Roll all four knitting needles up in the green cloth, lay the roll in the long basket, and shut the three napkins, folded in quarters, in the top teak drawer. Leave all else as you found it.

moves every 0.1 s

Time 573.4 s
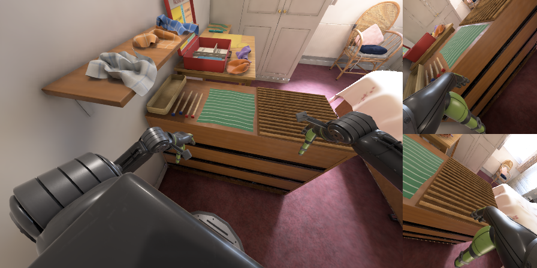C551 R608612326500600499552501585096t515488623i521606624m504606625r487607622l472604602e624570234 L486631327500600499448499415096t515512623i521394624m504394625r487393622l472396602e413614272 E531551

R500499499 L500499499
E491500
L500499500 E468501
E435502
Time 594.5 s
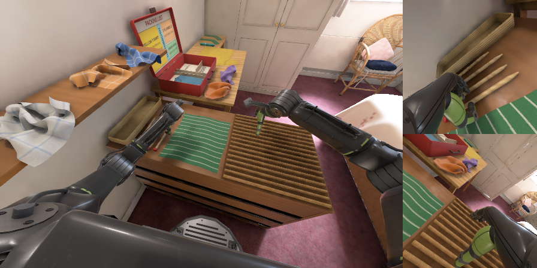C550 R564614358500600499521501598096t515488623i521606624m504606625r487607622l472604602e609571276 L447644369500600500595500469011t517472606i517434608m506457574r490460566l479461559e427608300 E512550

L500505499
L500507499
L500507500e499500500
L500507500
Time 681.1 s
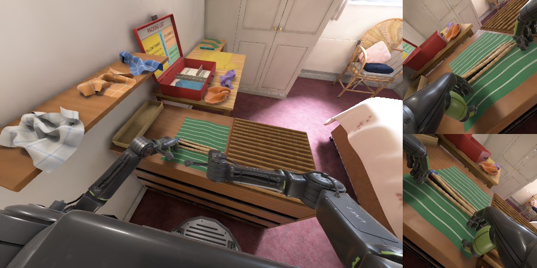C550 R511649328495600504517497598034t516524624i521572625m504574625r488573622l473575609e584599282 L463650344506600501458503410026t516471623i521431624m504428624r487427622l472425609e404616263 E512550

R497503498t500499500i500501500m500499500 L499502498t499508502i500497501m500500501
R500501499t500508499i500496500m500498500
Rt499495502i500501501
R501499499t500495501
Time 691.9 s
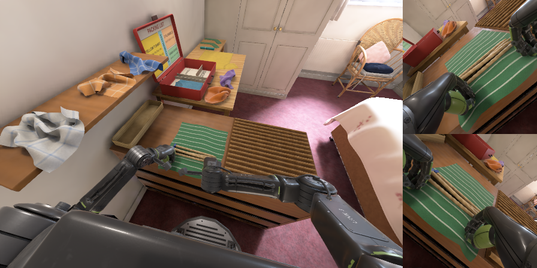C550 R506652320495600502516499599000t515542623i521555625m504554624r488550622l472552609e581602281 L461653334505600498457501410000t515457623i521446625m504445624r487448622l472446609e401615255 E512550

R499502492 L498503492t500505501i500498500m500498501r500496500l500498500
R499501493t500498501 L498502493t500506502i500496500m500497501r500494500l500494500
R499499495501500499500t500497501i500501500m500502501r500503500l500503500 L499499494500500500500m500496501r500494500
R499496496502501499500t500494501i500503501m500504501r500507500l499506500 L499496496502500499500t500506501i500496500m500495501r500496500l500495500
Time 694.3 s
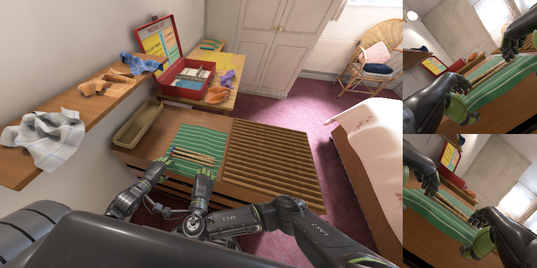C550 R498650310507583555518445581060t515510624i521584625m504584625r488584622l473587609e567616270 L462650322526583549468555423060t515490625i521416625m504416625r487415622l472413609e406610215 E512550

R502511501506500499500e499508488 L500510501505500498500
R501512501505500499500e499507490 L501511501504500498500
R501510501503500499500e499506490 L502510502503500499500
R502507503502500500500e500504491 L502507503502500499500
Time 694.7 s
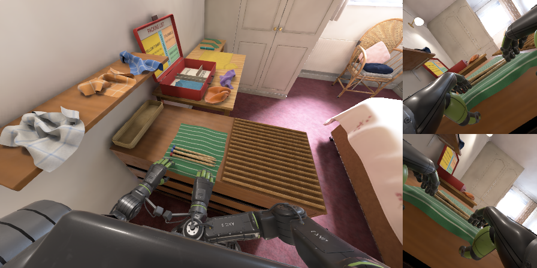C550 R499654311508579561517439577060t515509624i521584625m504584625r488585622l473587609e567619265 L462654322528579554469561427060t515491625i521416625m504416625r487415622l472413609e408611215 E512550

R503504506e502503494 L503503505
R504502508e503502496 L503501509
R504500511e503501497 L504501511
R504500512e503500498 L504500512
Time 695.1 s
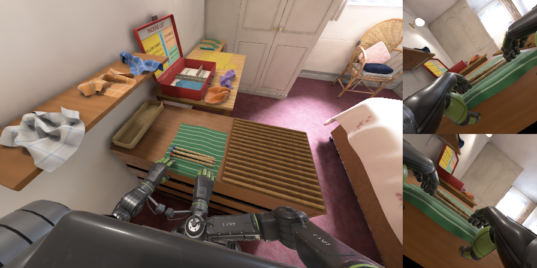C550 R500655314508578561517438577060t515509624i521584625m504584625r488585622l473587609e568620263 L463656326529579555470562427060t515491625i521416625m504416625r487415622l472413609e409613218 E512550

R504500511 L504499511
R504500508 L504500508
hold
L501499501
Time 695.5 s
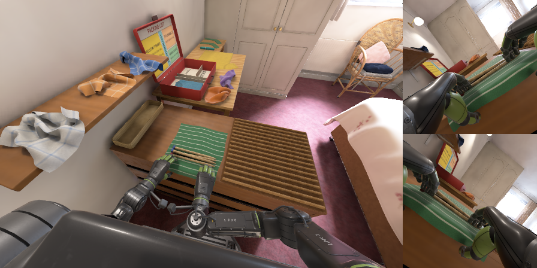C550 R501656317508578561517438577060t515509624i521584625m504584625r488585622l473587609e569620263 L464656329529579555470561427060t515491625i521416625m504416625r487415622l472413609e409615221 E512550

hold
hold
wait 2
R501500501 L501500501
R501500502
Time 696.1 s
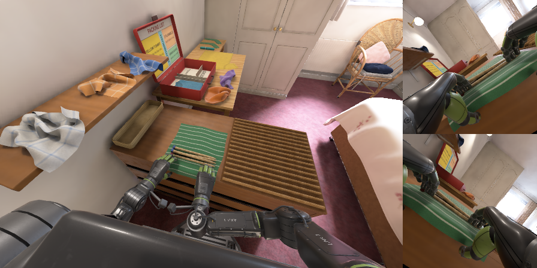C550 R501656317508578561517438577060t515509624i521584625m504584625r488585622l473587609e569620263 L464656329529579555470562427060t515491625i521416625m504416625r487415622l472413609e409615221 E512550

hold
hold
hold
R501501501 L501501502
R502502503 L502501503
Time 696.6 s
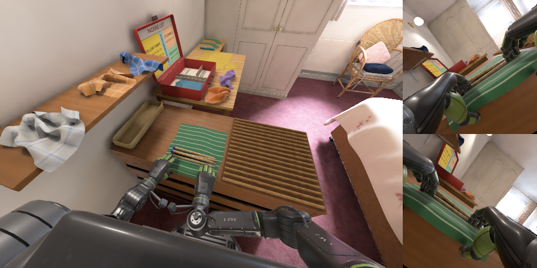C550 R501656318508578562517438577060t515509624i521584625m504584625r488585622l473587609e569620263 L464657330529579555470562427060t515491625i521416625m504416625r487415622l472413609e409615221 E512550

R502502503 L502501503
R502501503t500502500r500498500l500498500 L502501502t500499500i500501500r500503500l500503500
Rt501507500i500497500m500498500 L501500501t501493499i500504500m500502499
R501499500t500504500i500495500m500495500r500496500l500496500 L500498500t500495500i500505500m500505500r500504500l500503500
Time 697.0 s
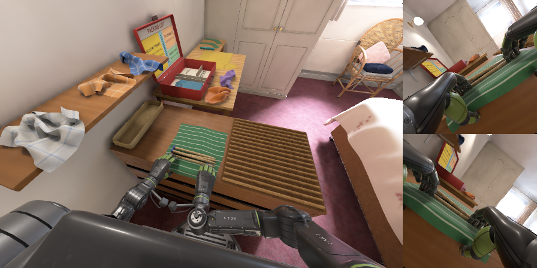C550 R501657319508578561517438577054t515513624i521582625m504583625r488583622l473585609e569620263 L464657330529579555470562427054t515487624i521418625m504417625r487418622l473416609e410616222 E512550

R500497498t501511499i500494500m500497500r500495500l500495500 L500496499t501489499i500506500m500504500r500505500l500505500
R500496498t500503500m500496500 L500496498t500497500m500504500l500503500
R500495498t500506500i500496500r500494500l500495500 L500495498t500495500i500503500m500502500r500506500l500506500
R501495497t501514498i500491499m500494499r500494500l500495500 L500495498t500487498i500508499m500505499r500505500l500505500
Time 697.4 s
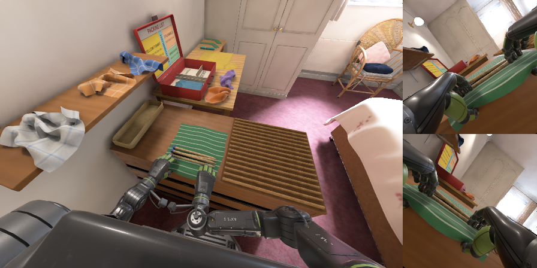C550 R501655318508578562517438577042t515521624i521576625m504578625r488576622l473578609e569620263 L464655330529579555470562427042t516480624i521424625m504422625r487424622l472422609e409615221 E512550

R501495497t500502500i500498500m500499500r500495500l500495500 L500495498t500499500i500501500m500501500r500504500l500504500
R500496497t500509498i500494499m500495499r500495500l500495500 L500496498t500492499i500505500m500504500r500504500l500504500
R500497498t500503500i500497500m500497500r500495500l500495500 L500496498t500498500i500502500r500504500l500504500
R500497498t500505499i500496500m500497500 L500497497t500496500i500504500
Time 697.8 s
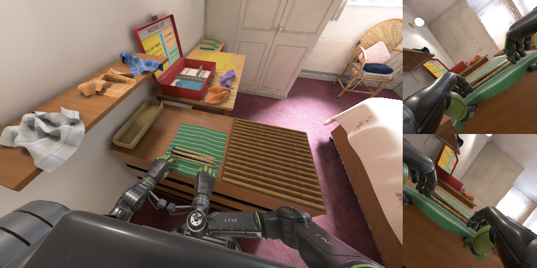C550 R501654317508578561517438577027t516529623i521569625m504573625r488569622l472572609e569620263 L463654329529579555470562427030t516473623i521429625m504426625r487429622l472427609e409614220 E512550

R500497497t499496502m500497501 L500498497t500497500i500503500m500503500r500503500l500503500
R500498497t499499501i500497500m500496500r500497500l500496500e499503495 L499498497t500495500i500504500m500503500r500503500l500503500
R500498497i500496500m500495500r500497500 L499497497t499500501m500504500r500504500l500504500
R500498497t500504500m500495500r500495500l500495500 L500497497t499500501i500503500m500510500r500506500l500505500
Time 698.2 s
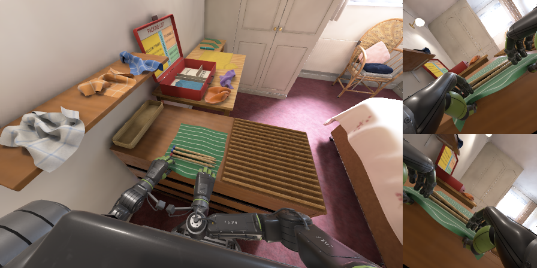C550 R501653315508578561517438577024t515528624i521566625m504568625r488566622l472567609e569621262 L463653327529579555470562427023t515470624i521433625m504430625r487434622l472432609e408613219 E512550

R500498498i500496500m500496500r500496500 L500498498t500499501i500503501m500504501l500505500
R500498499t500503500i500497500m500495500 L500499499t500498500i500503500m500505500
R501499499i501500500m500499500r500497500l500497500 Lt500499500i500502500m500501500r500502500l500503500
Rt501513496i500495498m500497499r500497500l500496500 Lt501492498i500504499m500504499r500504500l500504500
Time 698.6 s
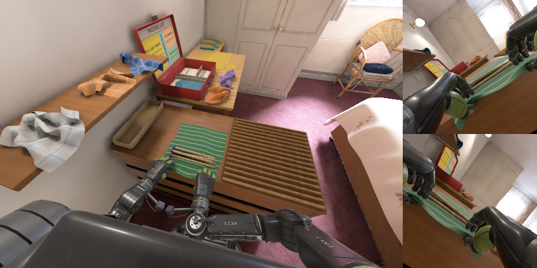C550 R500652315508578561517438577016t515532624i521563625m504564625r488561622l472563609e569621261 L463652327529579555470562427017t515469624i521436625m504436625r487438622l472437610e408612218 E512550

Rt500504499i500498500m500499500r500497500 Lt500499500i500502500m500502500r500500499l500499500
Rt501510497i500494499m500497499r500498500 Lt500494498i500503499m500502499r500503500l501502500
Rt502515494i500492497m500495498r500498500l500499500 Lt499502500i500499500m500499500r500501500l501500500
Rt500498501i500501500m500499500l500499500 Lt499503501i500500501m500500501r500498500l500499500
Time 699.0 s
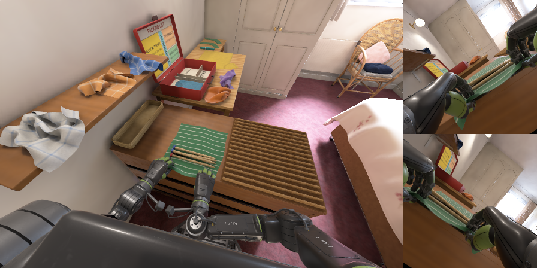C550 R500652315508578561517438577000t516545620i521557623m504560623r488559622l472561609e569621261 L463652327529579555470562427012t515465623i521438625m504438625r487441622l473438610e408612218 E512550

Rt499487504i500505502r500504500l500503500 Li500499501m500500501
R501499501t499488504i500506502m500503502r500501500l500501500 L501499500t500502501i500499500m500499500r500499500l500500499
R501497501i500502501m500501501r500503500l500503500 L501497500i500501500m500501500r500499500l500499500
R501495501t499500500m500501500r500498500l500498500e500502495 L501495501t500499500r500503500l500503500
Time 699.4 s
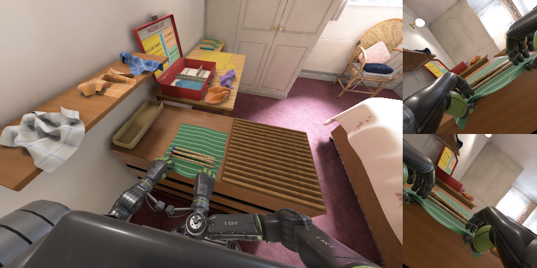C550 R501652315508578562517438577015t515533624i521562625m504562625r488561622l472563609e569621261 L463652327529579555470562427015t515468625i521438625m504438626r487438621l472437609e408612218 E512550

R501496502t500506499i500497500m500499500r500496500l500496500e500503495 L502496503t501494498i500503499m500502499r500505500l500505500
R502499503t500501500i500499500m500500501r500498500l500498500 L502498503t500499500i500501500m500501500r500503500l500502500
R502500504t501505499i500498499m500499500r500498500l501498500 L502500503t500495499i500502500m500502500r500504500l500503500
Rt500501501i500496500m500495500l501500500 L502500503t500499501i500503501m500504501r500501500l501500500
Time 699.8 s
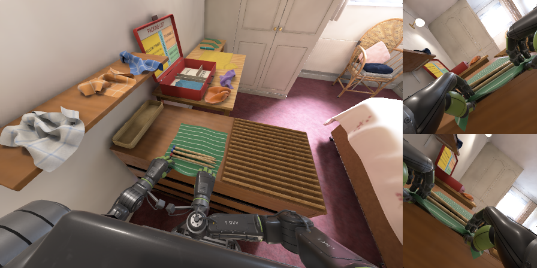C550 R501651316508579561517438577008t515537624i521560625m504561625r488558622l472559609e569621260 L463651328529579555470562427008t515464624i521441625m504440625r487443622l472441609e408613219 E512550

R501500501t500504499i500497499m500498499r500497500l500498500 L501501501t500497499i500502499m500501499r500503500l500503500
R501501500t500502501i500497501m500496500r500495500l500495500 Lt501491497i500506498m500503498r500503500l500504500
R501502500t500503500i500496500m500495500r500494500l500495500 L500502500t501484495i500509497m500505498r500504500l500504500
R500502499t500503500r500494500l500494500 L501501500t502482493i499510497m500506498
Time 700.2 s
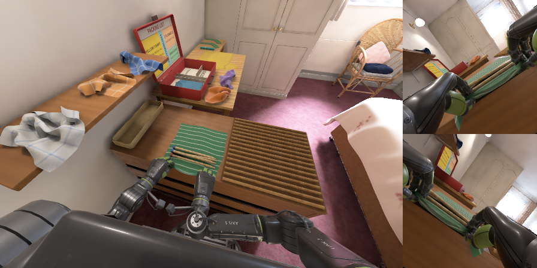C550 R501651316508578561517438577000t515541624i521555625m504555625r488552622l472555609e569621260 L463652328529579555470562427000t515456622i521445625m504445624r487447622l472445609e408613219 E512550

Rt500503501i500494500m500495500r500494500l500494500 Lt502486494m500504499
Rt500503501m500495500 L501500500t502486494m500503499r500501500l500501500
Rt500504500i500493498m500494499 Li500510496
Rt500501499m500496499 Lr500501500l500501500
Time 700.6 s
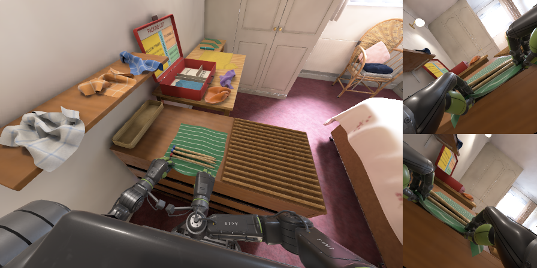C550 R501651316508578562517438577000t515542625i522553626m504552627r488547622l472549609e569621260 L463652328529579555470562427000t515455622i521444625m504446624r487448622l472446609e408613219 E512550

Rt501510497i499490497m500496498 Lt502486494m500504499
Rt502518493i498487496m501494497
Rt503524490i498484494m501493496
Li499511496l500501500
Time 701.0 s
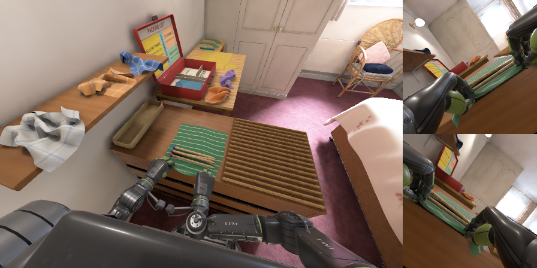C550 R500652315508578562517438577000t514542625i523552626m504552626r488547622l472549609e569621260 L463652328529579555470562427000t516455622i522444625m503446624r487449622l472447609e408613219 E512550

Rt503524490m500492496 Lr500501500
hold
hold
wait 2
R503497503498500500500 L501496502498500501500
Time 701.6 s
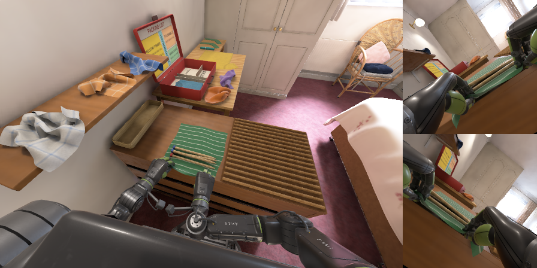C550 R500652315508579561517438577000t514543625i526550626m503551626r488547622l472549609e569621260 L463652328529579555470562427000t516455622i522444625m503447624r487450622l472448609e408613219 E512550

R503493505495500501500 L502492504496500502500
R503490506493500502500 L503489506494500503500
R503488506492500502500 L503488507492500504500
R503488506492500502500t503520492i494488495m502493496 L502488507492500503500
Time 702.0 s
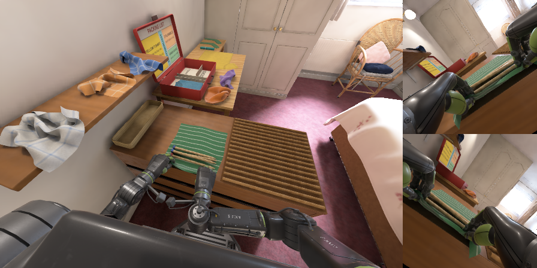C550 R501648317506585552519447583000t514544625i525550626m503551626r488547622l472549609e571620262 L464648330525585546467552421000t516455622i522444625m503447624r487450622l472448609e406614223 E512550

R503488506492500501500t502514496i495492497m501495498 L502488506492500503500
R503490505493500501500t502511496i496492497m501496498 L502490504493500503500
R502492503495500501500 L502492503495500502500
R502496502t503511496
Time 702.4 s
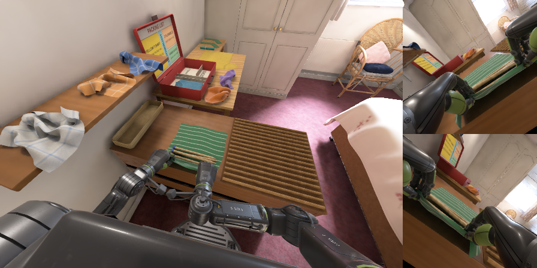C550 R502644319505589544519456588000t513543625i522551626m504552626r488547622l472549609e571619263 L464644331522590538466544417000t516455622i522444625m503447624r487450622l472448609e405615228 E512550

R501498501 L501498501
L501499500
hold
hold
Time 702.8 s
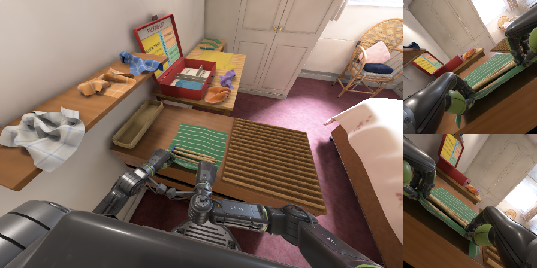C550 R502644319505589544519455587000t513543625i522551626m504552626r488547622l472549609e571619264 L464644331522590538466544417000t516455622i522444625m503447624r487450622l472448609e404615229 E512550

hold
hold
hold
R503497503496500501500 L502497504497500502500
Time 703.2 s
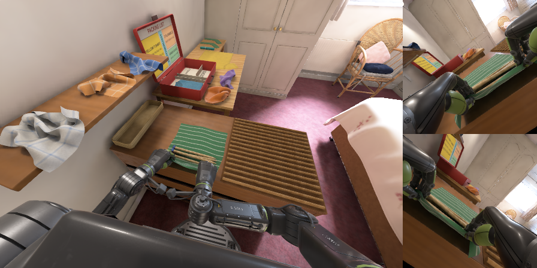C550 R502644319505590544519456588000t513543625i522551626m504552626r488547622l472549609e571619264 L464644331522590538466543417000t516455622i522444625m503447624r487450622l472448609e404615229 E512550

R504494507493500502500e502495507 L503493508494500503500
R505491510491501502500e502493510 L503491511492500504500
R506490512490501502500 L503491512490500504500
R506490513489500503500 L503490513489500504500
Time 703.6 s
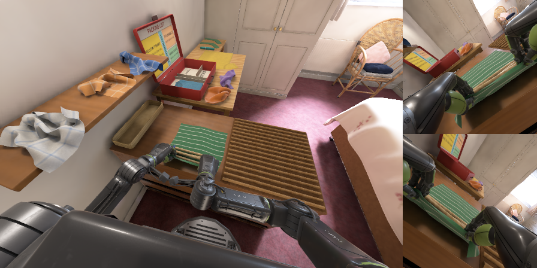C550 R504641323502595531521470593000t513543625i522552626m504552626r488547622l472549609e572617267 L465641335517595526463530412000t516455622i522444625m503447624r487450622l472448609e404617240 E512550

R506491512489500503500t503513496m500495498 L504490513489500505500
R506492512489500502500t503515495i498489496m501494497 L504492513490500505500
R506494513489500502500t503517494i498488496 L504494513490500505500
R505496513490500502500t504519493i498487495m501493496 L504496513490500504500
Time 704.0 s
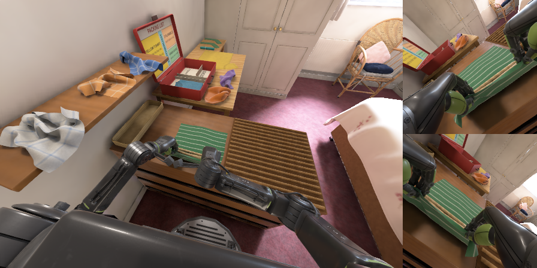C550 R505639328498599514522486597000t513544625i523552626m504552627r488547622l472549609e571614271 L466639340510599511462514409000t516455622i522444625m503447624r487450622l472448609e405618256 E512550

R505498512491500502500t504521492i497485494m500492496 L503497513491500504500
R506499512491500502500t504523490i497484493 L504499513491500504500
R506499513491500502500 L504499513491500504500
R506499514491500502500 L504499513491500504500
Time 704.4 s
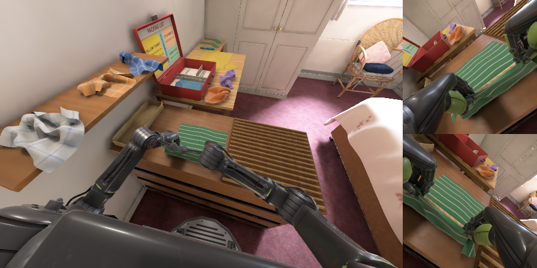C550 R507638333495600500522501598000t516546624i528550626m503550626r488547622l472549609e570612274 L468639345504600497461499408000t516455622i522444625m503447624r487450622l472448609e409617269 E512550

R505499513491500502500t501518492i492488495 L505499513492500504500
R505499512492500502500t501520492i492487495e498492511 L505499512492499503500
R505500511492500502500t502520491i493485494e499492511 L504499511492500503500
R505501511492500502500 L504500511493500503500
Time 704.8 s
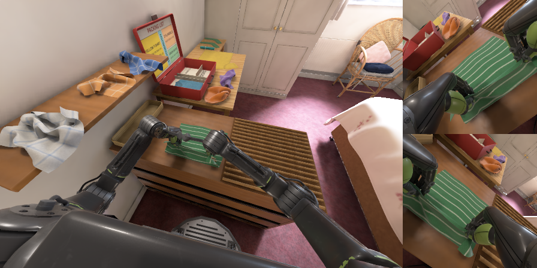C550 R509639336492599489521513597000t514547624i522553627m503550626r488547622l472549609e570609277 L470640348500599486463487408000t516455622i522444625m503447624r487450622l472448609e416617278 E512550

R505502511492500501500t503520491i497483493 L504501511493500504500
R506504512492500501500 L504504512493500504500
R506505512492501502500m502493496 L504506512493500503500
R505507510493501502500 L503506511493500503500
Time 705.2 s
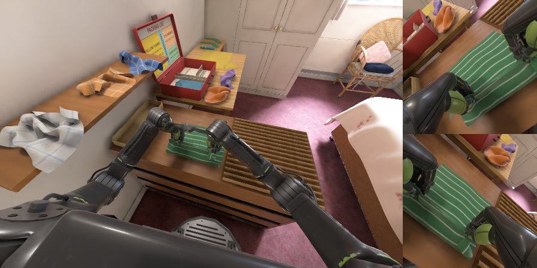C550 R510641341489596475520527594000t514547624i520554627m503551626r488547622l472549609e568607281 L471642353495596473464473411000t516455622i522444625m503447624r487450622l472448609e421614287 E512550

R505507509494500501500 L503506509494500503500
R504506507495500501500 L503505507495500502500
R504504505496500501500 L502504505497500502500
R503502503
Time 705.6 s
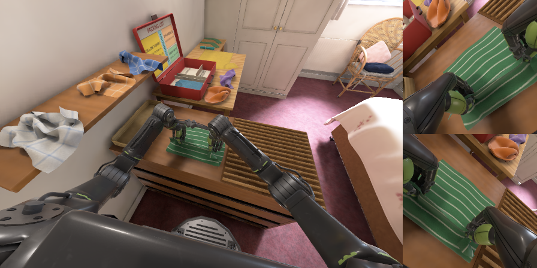C550 R511644344487594468519534592000t514547624i521554627m503551626r488547622l472549609e566605283 L472644356492594467464466413000t516454622i522444625m503447624r487450622l472448609e425612292 E512550

L500500500
L500499500500500500500
hold
hold
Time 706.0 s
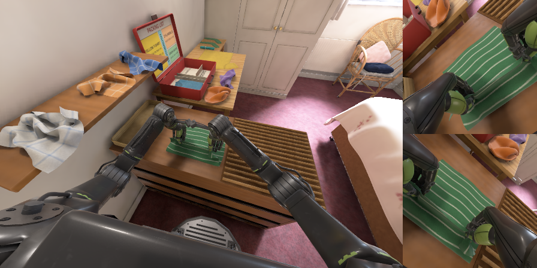C550 R511644344487594468519534592000t514547624i521554627m503551626r488547622l472549609e566605283 L472644356492594466464466413000t516454622i522444625m503447624r487450622l472448609e426612293 E512550

hold
hold
hold
R502501501498500500500 L500501502498500501500
R503503504496500501500 L501503504496500502500
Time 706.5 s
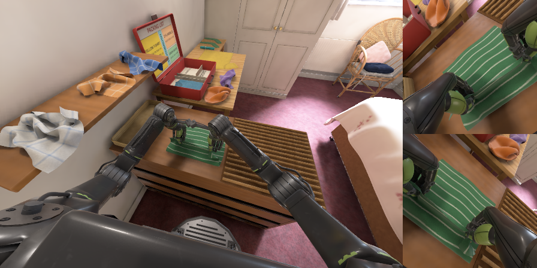C550 R511644344487593467519535592000t514547624i521554627m503551626r488547622l472549609e566604283 L472645357492593465464464414000t516454622i522444625m503447624r487450622l472448609e426612293 E512550

R504504508494500501500 L502504507495500503500
R505506508493500501500 L503505508494500503500
R504506507494500501500e495490508 L503506507494500502500
R503506505495500501500e497489508 L502505505495499502500
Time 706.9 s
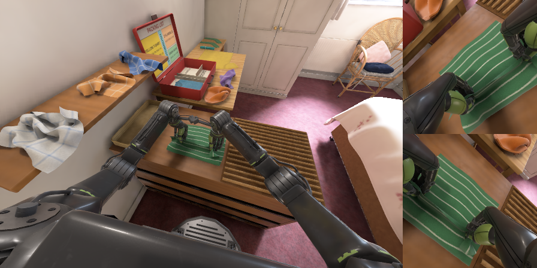C550 R512647347485589458518544588000t514547624i521554627m503551626r488547622l472549609e563601286 L473647359488589457466455417000t516454622i522444625m503447624r487450622l472448609e431609298 E512550

R503506504495500501500e498490508 L501505504496500502500
R503506502496501501500e498492507 L501506502497500502500
R503506502497501500500e498493505 L501506502497500502500
R503506502497500500500e498493505 L501506502497500502500
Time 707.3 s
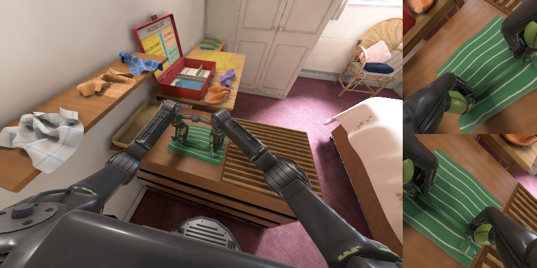C550 R512649350484586452519550584000t514547624i521554627m503551626r488547622l472549609e561597290 L473649362486586451467450420000t516454622i522444625m503447624r487450622l472448609e433607303 E512550

R502506501497500500500e498494504 L501506501
R502504500e499495503 L500504501499500501500
hold
R502501499500500500500
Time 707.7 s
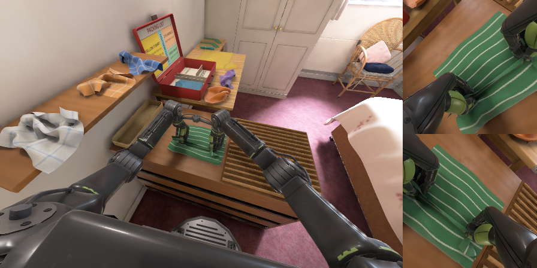C550 R512651351483585450519553583000t514547624i521554627m503551626r488547622l472549609e561595291 L474651363485585449467447422000t516454622i522444625m503447624r487450622l472448609e435606304 E512550

hold
hold
R502499500 L500499500501500500500
R503498501502500499500t503514494i499486495m501495497r500502500l500502500e504497502 L500499501502500499500t501493497i498508497m501501499r500497500l500498500
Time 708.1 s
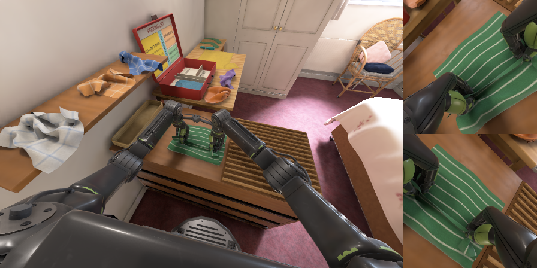C550 R512651351483585450518553583000t514547624i521554627m503551626r488547622l472549609e561595291 L474651363485585449467447422000t516454622i522444625m503447624r487450622l472448609e435606304 E512550

R503498502503500499500t502498499i501501500m501504499r499511501l501505499e505497502 L500498501503500499500t500504501i499501499m501497500r500493500l500494500
R503498501503500499500t501493500i500500498r500506499l500507500 L500497501503500499500t499513503i499495500m500492501r500489500l500490500
R502497501504500499500t501483500i500511499m500512499r500513499l499514500 L500497501503500499500t499516503i500493500m500490501
R501497500504500499500t500489500i500504498m500506500r500504499l500506500 L501497501504500499500m500493501r500494500l500493500
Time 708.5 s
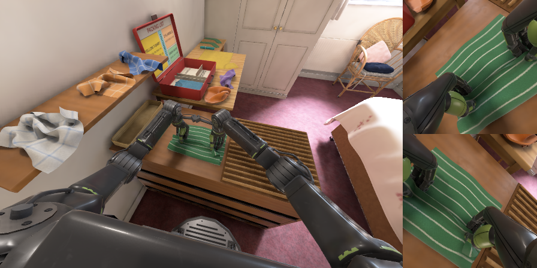C550 R514651351485587454518548585004t515538624i521557625m504557625r487556621l472558609e564595290 L474651363486587453467451419011t515465624i521439625m504439625r487439621l472438609e435607301 E512550

R500496499504500499500t500487500i500510499m500510500r500509500l500509500 L501496499504500498500t500508500i500494500m500495500r500494500l500493500
R500495498505500499500t500494501i500505500m500505501r500507500l500507500 L501494498505500498500i500496500m500496500r500494500l500494500
R500495497506500499500t500494500i500507500m500507500r500509500l500509500 L501494498505500498500t500504500i500495500m500495500r500494500l500494500
R500494497506500499500t500495500i500506500m500506500r500507500l500507500 L500494498506500498500t500505500i500495500m500495500r500495500l500495500
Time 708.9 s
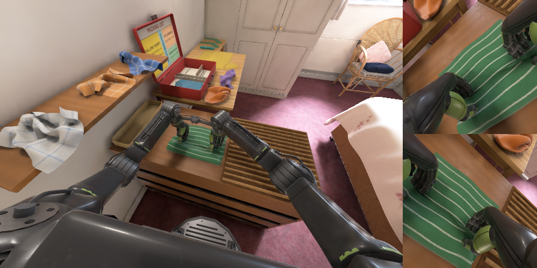C550 R514649351486591460519542589025t515527624i521566625m504567625r487567621l472569609e566596289 L474650363489591459466458416025t515473624i521433625m504433625r487432621l472431609e432609299 E512550

R500494497506500499500t500495500i500505500m500505500r500506500l500506500 L500494497506500497500t500505500i500495500m500496500r500495500l500495500
R500493497507500499500t500495500i500505500m500505500r500505500l500505500 L500493496506500497500t500505500i500496500m500496500r500496500l500495500
R500493496508500498500t500494500i500505500m500505500r500505500l500506500 L500492496507500497500t500506500i500495500m500495500r500495500l500494500
R499492495508500498500t500495500i500505500m500505500r500505500 L499492495508500497500i500495500m500495500r500495500
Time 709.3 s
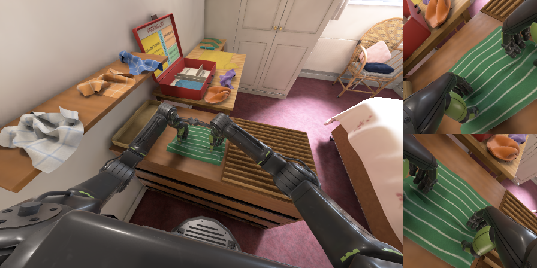C550 R514647350488595470520531593038t515520624i521573625m504574625r487574621l472576609e569598287 L474647362493595468464468412038t515480624i521427625m504427625r487426622l472424609e429611295 E512550

R498491493509500498500t500493500i500506500m500506500r500506500l500506500 L498491493509500497500t500507500i500494500m500493500r500493500l501494500
R498491491510500498500i500505500m500505500r500505500 L498490492510500496500m500495500
R498491491511500498500t500493500i500507500m500507500r500507500l501504500 L498490492511500496500t500507500i500493500m500493500r500493500l501495500
R499491491511500498500l501505500 L498491491510500496500i500495500m500496500r500496500l500496500
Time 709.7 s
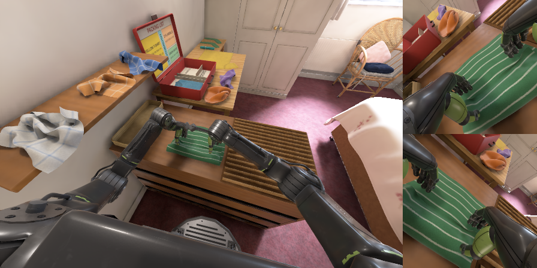C550 R513644348491599485521516596053t515513624i521581625m504581625r487581621l472583609e573601285 L473644360498599483463483409052t514487624i521420625m504419625r487418622l473417609e423615288 E512550

R499492491510500498500t500493500i500507500m500507500r500507500l500507500 L498491492509500496500t501507500i500492500m500493500r500493500l500495500
R498492492508499498500m500504500r500504500 L498492493509500496500i500496500m500496500r500496500l500495500
R498493493507499498500t500492500i500507500m500507500r500507500l500506498e505499499 L499493493507500497500t500508500i500493500m500492500r500493500l500493498
R499495495506500499500 L499495494505500498500
